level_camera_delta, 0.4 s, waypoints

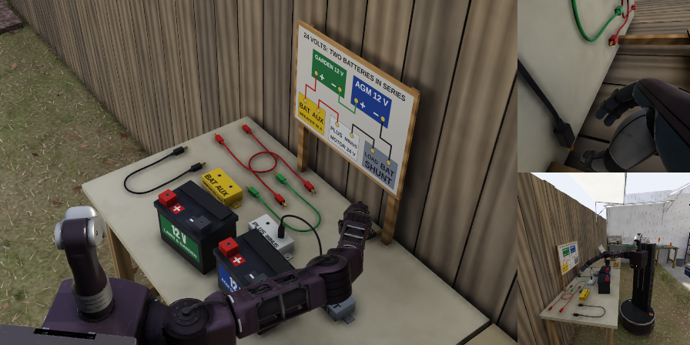R 284 1254 1242, 61 72 33, -47 -1 88, 37, tips 12 14 104, 20 64 105, 5 64 105, -8 34 55, -18 33 50. Base. Camera 2115, 0 65 76, 100 0 0

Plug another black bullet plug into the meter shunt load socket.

R509534504499498501468t503527494i498485497m500485496r500500498l500500498 B500500500
